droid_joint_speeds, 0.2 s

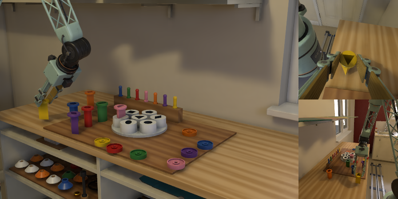R joints 51 22 137 30 61 -166, 338 -149 987, -1 70 -72, 100 1 0, 48. Torso joints 43. Base. Camera -573 -1493 1423, 75 61 -27, 63 -78 0

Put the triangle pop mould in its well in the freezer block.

[0.10, -0.24, -0.21, -0.05, 0.41, 0.25, 0.78, 0.000, 0.000, 0.000, 0.00]
